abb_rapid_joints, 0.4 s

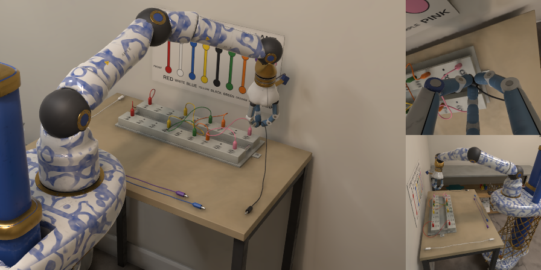R joints 0 66 -57 67 67 71 81, 630 -246 101, 19 9 -98, -74 -64 -20, 6, tips 0 -10 143, 11 5 144, -10 5 144. Torso joints 528. Base. Camera -867 -802 940, 78 39 -49, 47 -88 5
MoveAbsJ [-0.1,66.4,-57.2,67.4,66.7,70.8,81.2], vmax, fine, tool0;
g_MoveTo 6.5;
Set_thumb [0.0,-10.3,143.5];
Set_index [11.1,4.6,144.3];
Set_middle [-10.3,4.7,144.4];
Set_torso [527.7];
Set_base [0.0,0.0,0.0];

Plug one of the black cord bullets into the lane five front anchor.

MoveAbsJ [-15.6,63.5,-60.9,77.3,55.8,66.3,61.3], vmax, fine, tool0;
g_MoveTo 3.9;
Set_thumb [0.0,1.1,137.0];
Set_index [-13.4,-4.9,127.3];
Set_middle [13.7,-4.3,127.4];
Set_base [0.0,-0.1,0.0];
